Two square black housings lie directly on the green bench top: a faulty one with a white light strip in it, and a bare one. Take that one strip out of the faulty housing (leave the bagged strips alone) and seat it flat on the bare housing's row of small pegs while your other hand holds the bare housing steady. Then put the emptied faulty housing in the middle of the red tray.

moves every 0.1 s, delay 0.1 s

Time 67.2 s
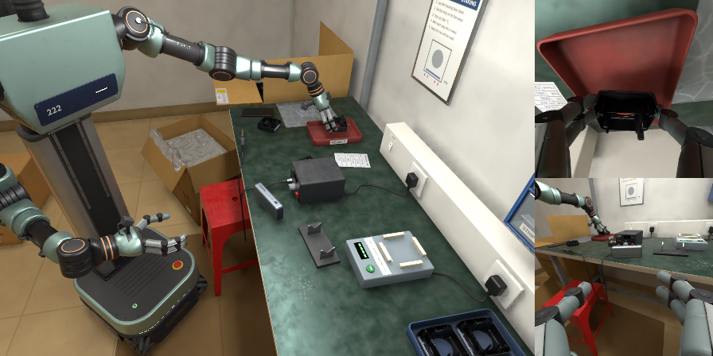C540 R433670401580521556558500418090t500446645i512553647m488553647e323654413 L563677549547588497508500600074t500548645i512457646m488457647e460614543

L504516502500500499500
L504511502
hold
L504503501
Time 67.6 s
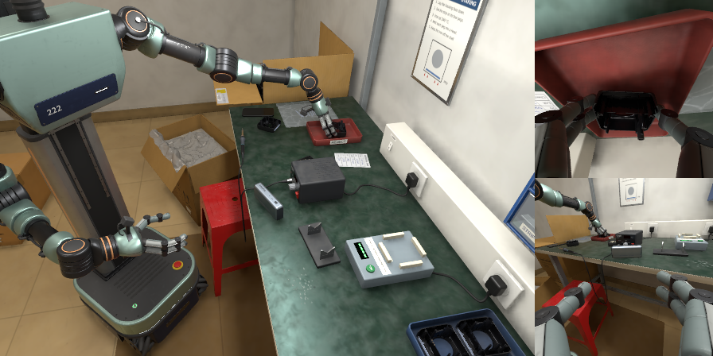C540 R433670401580521556558500418090t500446645i512553647m488553647e323654413 L563683549547588496508500600074t500548645i512457646m488457647e461614541

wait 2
L504504501
L504506501
L504506501
L504506502
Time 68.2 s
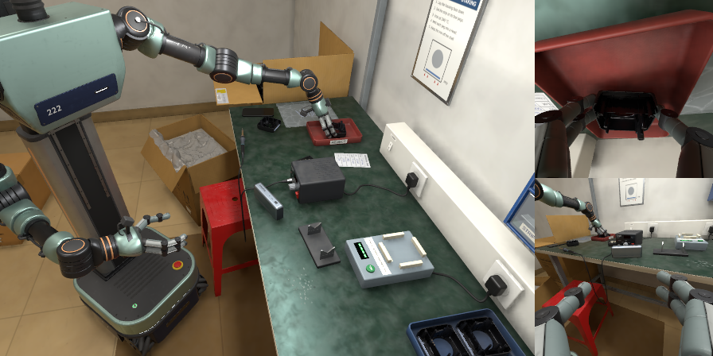C540 R433670401580521556558500418090t500446645i512553647m488553647e323654413 L563683549547588496508500600074t500548645i512457646m488457647e461614540

L504506502
L505506501
L505506501
L504506502
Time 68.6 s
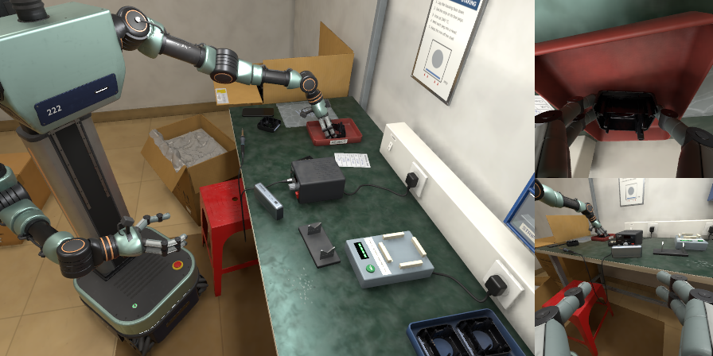C540 R433670401580521556558500418090t500446645i512553647m488553647e323654413 L563684549547588496509500600074t500548645i512457646m488457647e462614539

L504504501
hold
hold
hold
